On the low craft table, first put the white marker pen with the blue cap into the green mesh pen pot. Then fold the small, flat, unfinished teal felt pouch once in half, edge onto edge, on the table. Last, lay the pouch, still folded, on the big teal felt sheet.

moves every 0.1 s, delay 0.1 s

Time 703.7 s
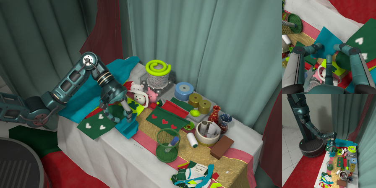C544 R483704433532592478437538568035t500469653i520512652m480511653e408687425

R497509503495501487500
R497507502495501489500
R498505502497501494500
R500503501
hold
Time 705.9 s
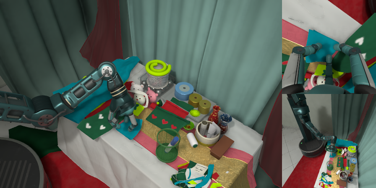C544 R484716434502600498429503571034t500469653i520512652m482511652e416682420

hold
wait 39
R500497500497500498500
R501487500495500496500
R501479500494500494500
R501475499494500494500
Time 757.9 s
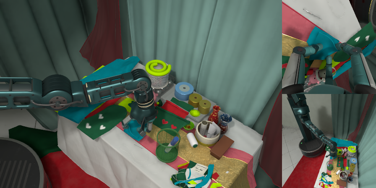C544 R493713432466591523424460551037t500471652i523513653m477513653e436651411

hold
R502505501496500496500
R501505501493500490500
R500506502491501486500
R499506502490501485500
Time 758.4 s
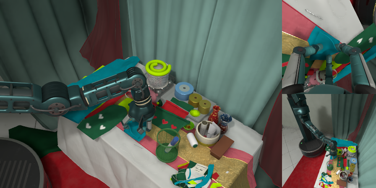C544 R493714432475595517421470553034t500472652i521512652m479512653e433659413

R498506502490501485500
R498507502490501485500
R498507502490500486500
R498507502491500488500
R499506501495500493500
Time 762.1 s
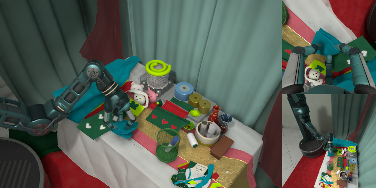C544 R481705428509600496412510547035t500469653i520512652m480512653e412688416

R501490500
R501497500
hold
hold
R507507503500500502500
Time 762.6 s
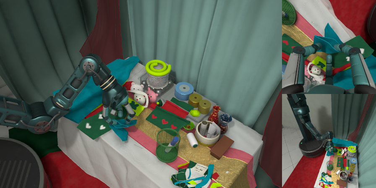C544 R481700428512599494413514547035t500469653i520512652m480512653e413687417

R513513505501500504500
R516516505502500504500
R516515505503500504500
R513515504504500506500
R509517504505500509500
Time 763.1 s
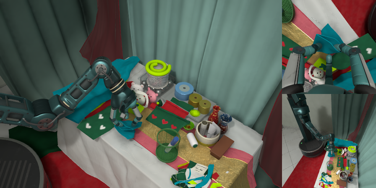C544 R487706430505600497412506547035t500469653i520512652m480512653e416683417

R505517502506500511500
R502516501507500512500
R500516500507500513500
R500514500507500512500
R501509500504500507500
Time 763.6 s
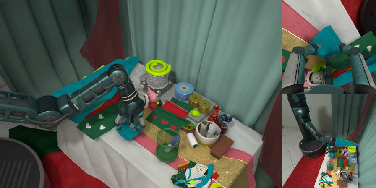C544 R488714431484598508414482547035t500469653i520512652m480512653e423676414

hold
hold
R499505499500504501500
R499505499500508501500
R499505498500512501500
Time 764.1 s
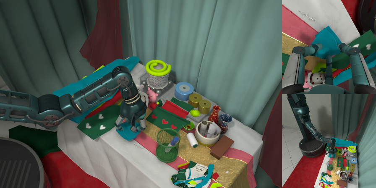C544 R488714431481597512416478549034t500470652i520512652m480512653e425674413

R498505497500514501500
R498505496500515501500
R498505497499514501500
R498504497499513501500
R498504498500510500500
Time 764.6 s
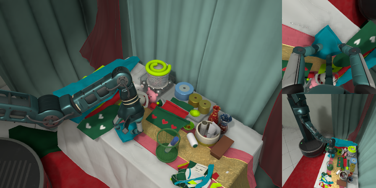C544 R487714430484597516430478568034t500472652i520512652m480512653e425674413

R499504498500506500500
hold
hold
Ri510506500m490506500
Ri514508502m487508502
Ri518510504m482511504
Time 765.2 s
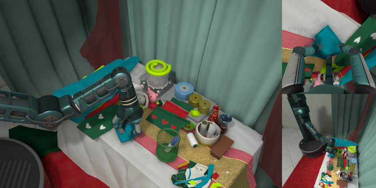C544 R487714430486597517435478573036t500472652i522513652m478512653e425674413

Ri518511503m482511503
Ri519511501m481511501
Ri518510499m483510499
Ri516510498m484509498
Ri514508497m486508497
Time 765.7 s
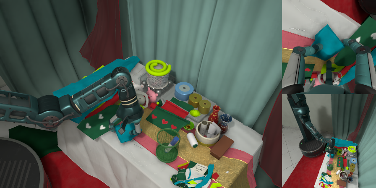C544 R487714430486597517435478573078t500472652i549528656m451528656e425674413

Rm490506497
hold
hold
R505504500500496501500
R510504500500491501500
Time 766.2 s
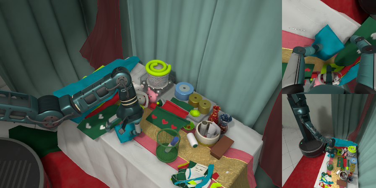C544 R487714430486597517435478573099t500472652i563536653m437536653e425674413

R513503500499488500500
R513501501498488498500
R508495502496491495500
R501489502494495492500
R497483503492497489500
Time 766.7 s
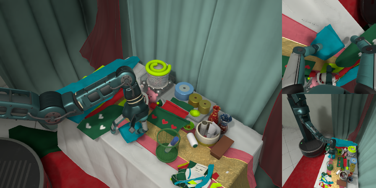C544 R491713430485598511423481561101t500470652i563536653m437537652e427671414

R496480504492498488500
R495481504492498489500
R496485503493498491500
R498492502
R500498501499500499500
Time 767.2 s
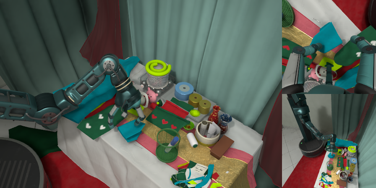C544 R490703431504600497419505558101t500469653i563536653m437537652e420677419

hold
R501502500
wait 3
R501503500
hold
hold
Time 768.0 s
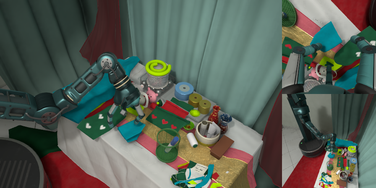C544 R489702431505600496419507558101t500469653i563536653m437537652e420678419

hold
Ri485492502m514492502
Ri481489502m519489502
Ri481489502m519489502
Ri482489499m518489499
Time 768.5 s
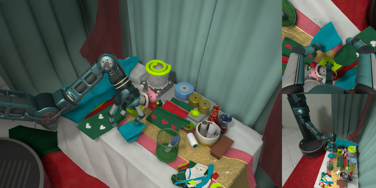C544 R489703431505600496419507558080t500469653i549528655m450529654e420678419

Ri482490498m517490499
Ri484491498m516491498
Ri488493499m513492499
hold
hold
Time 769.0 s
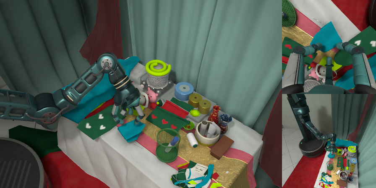C544 R489703431505600496419507558045t500469653i526515653m473515653e420678419

R501504499498505498500
R501507497496511496500
R500509497494515495500
R500509496494516494500
R500509497494516494500
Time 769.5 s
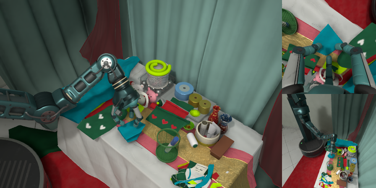C544 R489705430510599489430515570041t500469653i524514653m476514653e419678421

R501510497495514495500
R501512499497510497500
R499515501498505499500
R497514504500502500500
R496511507501500501500
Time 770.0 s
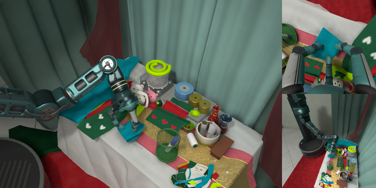C544 R489710429513597480445524580041t500469653i524514653m476514653e417678424

R496510507502500502500
R497511506502500502500
R499512503502500501500
R500511502502500501500
R500508501
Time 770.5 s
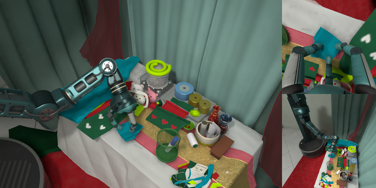C544 R487715431512598483445520581040t500469653i524514653m477513652e416679424

R500507501
hold
hold
R501501499500500502500
R502494498501500502500
R502485498
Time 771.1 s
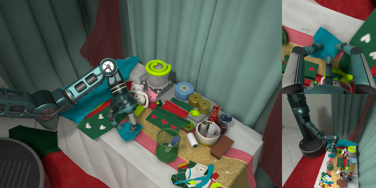C544 R487714431510598485445518581040t500469653i524514653m477513652e417679424

R502478499501500501500
R502476499501500501500
R502479499501500501500
R501487499
hold
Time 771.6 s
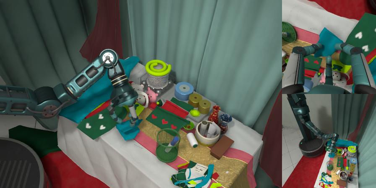C544 R488703431509599487444516582041t500469653i524514653m477514653e420675424

hold
hold
R501504500504497503500
R501507499508494507500
R501509497511493509500
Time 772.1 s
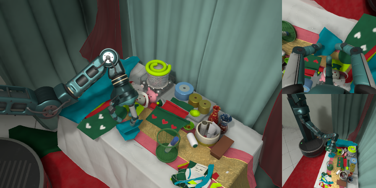C544 R487703431506599491442511580041t500469653i524514653m477514653e420674423

R500510496512492510500
R500510496512492511500
R501510497512492511500
R501510497512492511500
R501511496512493510500
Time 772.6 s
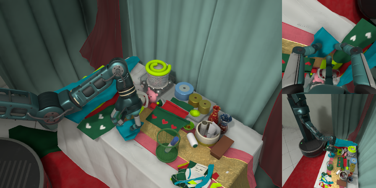C544 R487707430487598511431483571041t500469653i524514653m477514653e425673416

R504512495511496510500
R506512494509498510500
R507511493507499507500
R506509493505500504500
R504506496502501502500
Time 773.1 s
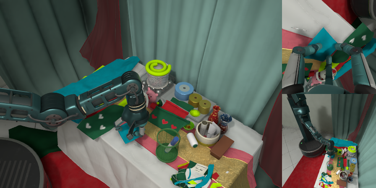C544 R488712427471592526432461562040t500469652i524514653m477514653e430667408

hold
hold
R501498500497500497500
R500493501494500494500
R499490504491501491500
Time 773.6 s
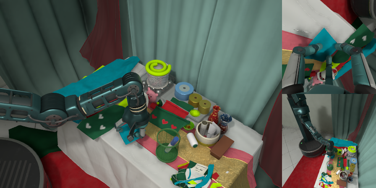C544 R488712426473593525432463563040t500470652i524514653m477514653e431667408

R498489505490502489500
R497489505489503489500
R497489506489504489500
R498490507488504489500
R498491506488504489500
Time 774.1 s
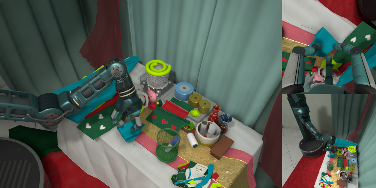C544 R487705428493599507430490571041t500469653i524514653m477514653e425674415

R498491505490504490500
R498493504491503492500
R499496503494502495500
hold
hold
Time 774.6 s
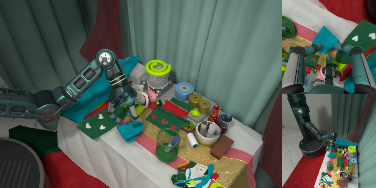C544 R486701430507599492435511575041t500469653i524514653m477514653e419677422

hold
R504507498505501504500
R507511496509503508500
R509514494512504510500
R509516494513504510500
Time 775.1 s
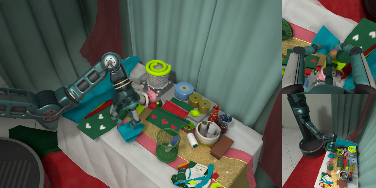C544 R488703429500600500436500577041t500469653i524514653m477514653e422675419

R509517493513505510500
R508518494512505510500
R506518496510505507500
R504517498506505504500
R502514500500503500500
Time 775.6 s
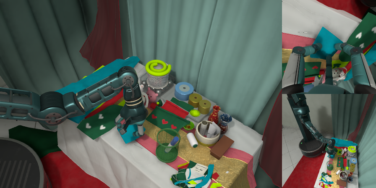C544 R490712427485596522445474579041t500469653i524514653m477514653e429669411

R501510501493501496500
R500509502488500492500
R499509503486500491500
R499508503486500491500
R499508502488500492500
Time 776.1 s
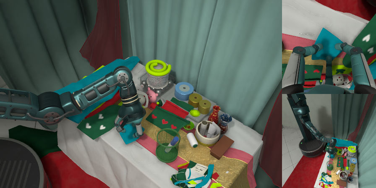C544 R491715427496600506445492583039t500472652i524514653m477514653e425673415

R499507501493500495500
hold
R501506500499500500500
hold
hold
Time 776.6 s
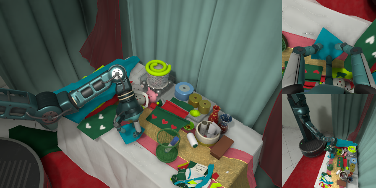C544 R490715427502600498445503583039t500471652i524514652m477513652e422676418

R501504499505499504500
R502502498510499508500
R503501497513498510500
R502500497514498511500
R502499497514498511500
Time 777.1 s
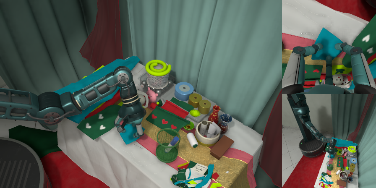C544 R491715427492599512444486582040t500471652i524514653m477514653e425672415

R502499498513498509500
R501495499506497504500
R499491501498496499500
R498487504492497494500
R496486506488498490500
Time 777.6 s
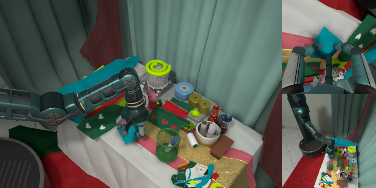C544 R490711427484597521442474577041t500469653i524514653m476514653e429668410

R496487507486498489500
R495487508485498489500
R496488507486498489500
R496490506489499491500
R498495503493499495500
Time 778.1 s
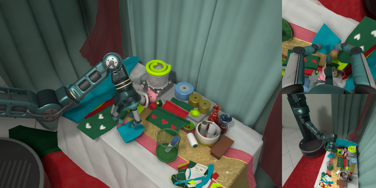C544 R488703429504600496437505577041t500469653i524514653m476514653e422674420

hold
hold
Rt500486500i511506500m490506500
Rt500484500i516509502m485509502
Ri518511503m482511503
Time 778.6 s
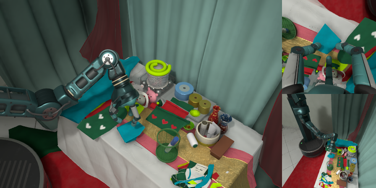C544 R488702430506599492437510577052t500462653i529517653m472516653e420675422

Ri518511501m482511501
Rt500499500i519511500m481511500
Ri519511498m481511498
Ri517510498m483510498
Ri512507498m487507498
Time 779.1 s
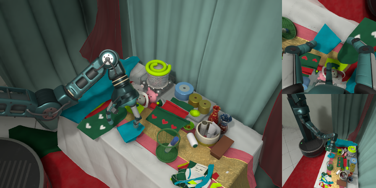C544 R488702430506599492437510577102t500454653i557533655m444532654e420675422

hold
hold
hold
hold
R505506494499504499500
R509511488498507499500
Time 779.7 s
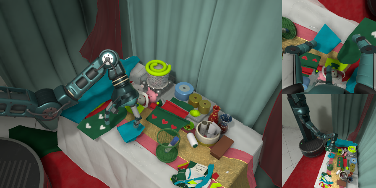C544 R488702430506599492437510577116t500454653i566538653m434538653e421675422

R511515483498509499500
R512515483498509498500
R511515485498508498500
R508515489499506499500
R505514494
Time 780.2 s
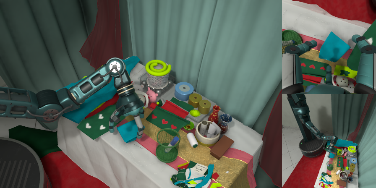C544 R493708422507599488449514585116t500454653i566538653m434538653e423674419

R502514498500501500500
R501513500
R501513500501500501500
hold
R501504500
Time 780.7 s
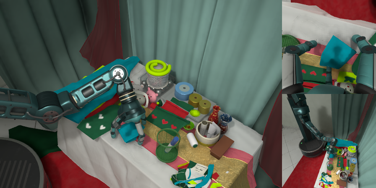C544 R494714420507599488451514586116t500454653i566538653m434538653e423675418

R501502501
hold
Ri494497500m506496500
Ri488493502m513493502
Ri488493502m513493502
Ri489493501m512493501
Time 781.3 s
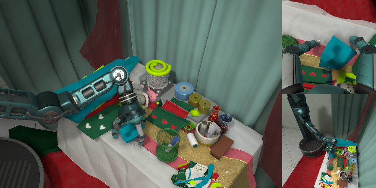C544 R494715420507599488451514586104t500454653i559534654m442533654e423675418

Ri489494500m509495499
Ri490494500m507496499
Ri491495499m505497498
Ri495497498
Ri498499498
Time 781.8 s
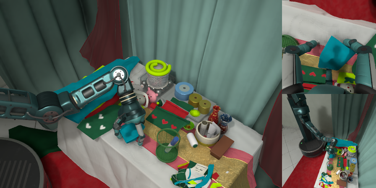C544 R494715420507599488451514586084t500454653i545526654m454527653e423675418

Ri501500499
hold
hold
hold
Ri492496500m508495500
hold
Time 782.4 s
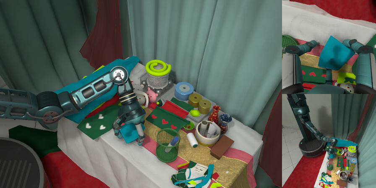C544 R494715420507599488451514586083t500454653i545526653m455526652e423675418

hold
hold
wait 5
Ri494497500m506497500
hold
hold
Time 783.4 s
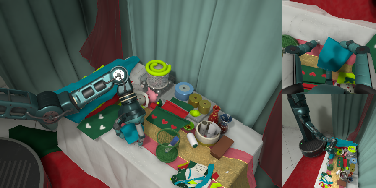C544 R494715420507599488451514586071t500454653i537521653m463521652e423675418

hold
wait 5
R501500500
R501498500
R501495500
R501493500
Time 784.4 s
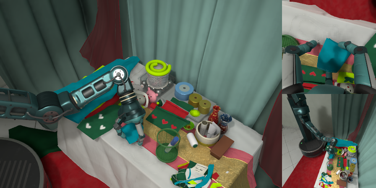C544 R493714420506599488451514586064t500454653i533519653m468519652e423675418

R502491500
R501490500
R501491500
R501493501
R501496501
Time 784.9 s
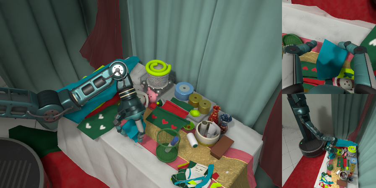C544 R493709420507599488451514586064t500454653i532519653m468518652e423673418

hold
hold
hold
R500496502501498498500
R498490504501496496500
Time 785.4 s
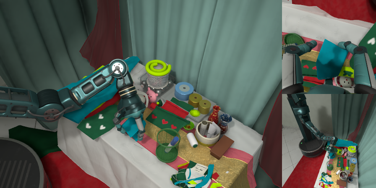C544 R494707421507599488451514586064t500454653i532519653m468518652e424673418

R496486506502495495500
R495484507502493495500
R492485510503490495500
R490487513503488496500
R490490513502487497500
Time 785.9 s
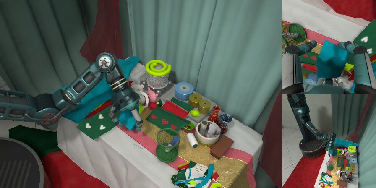C544 R490699425517598494441515579064t500454653i532519653m468518652e420678419

R491492512502488498500
R492494509502491498500
R494496507502493499500
R498499504
R500500502500499500500
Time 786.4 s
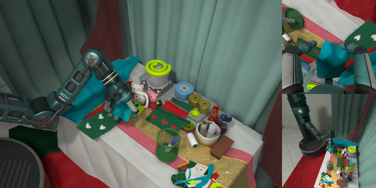C544 R486694430522598501429515568064t500454653i532519653m468518652e416682419

R501501501
hold
hold
R495502508500496500500
R488501517500492500500
